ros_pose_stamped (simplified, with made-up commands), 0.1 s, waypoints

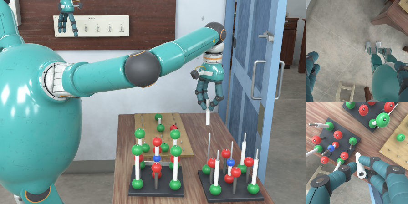R 385 -511 246, 0 0 -100, -2 100 0, 0, tips 0 -7 145, 12 11 146, -12 8 146. L 294 326 389, 0 0 -100, 0 -100 0, 126, tips 0 75 145, 12 -74 147, -12 -74 147. Base. Camera -439 -1275 657, 58 74 -34, 79 -61 1
right_pose: {position: {x: 0.3853, y: -0.5115, z: 0.2462}, orientation: {x: 0.012, y: -1.000, z: -0.001, w: 0.000}}
right_gripper: {position: 0.0000}
right_thumb: {thumb_x: 0.0000, thumb_y: -0.0074, thumb_z: 0.1451}
right_index: {index_x: 0.0115, index_y: 0.0109, index_z: 0.1462}
right_middle: {middle_x: -0.0115, middle_y: 0.0076, middle_z: 0.1462}
left_pose: {position: {x: 0.2942, y: 0.3261, z: 0.3889}, orientation: {x: 1.000, y: 0.000, z: 0.001, w: 0.002}}
left_gripper: {position: 0.1261}
left_thumb: {thumb_x: 0.0000, thumb_y: 0.0751, thumb_z: 0.1454}
left_index: {index_x: 0.0115, index_y: -0.0741, index_z: 0.1465}
left_middle: {middle_x: -0.0115, middle_y: -0.0741, middle_z: 0.1465}
base: {forward: 0.0000, left: 0.0000, turn_left: 0.000}

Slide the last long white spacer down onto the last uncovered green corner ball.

right_pose: {position: {x: 0.3760, y: -0.5305, z: 0.2462}, orientation: {x: 0.011, y: -1.000, z: 0.001, w: 0.001}}
right_gripper: {position: 0.0009}
right_thumb: {thumb_x: 0.0000, thumb_y: -0.0019, thumb_z: 0.1427}
right_index: {index_x: 0.0115, index_y: 0.0063, index_z: 0.1444}
right_middle: {middle_x: -0.0115, middle_y: 0.0037, middle_z: 0.1447}
left_pose: {position: {x: 0.2942, y: 0.3263, z: 0.3896}, orientation: {x: 1.000, y: 0.000, z: 0.001, w: 0.001}}
base: {forward: 0.0000, left: 0.0002, turn_left: 0.000}
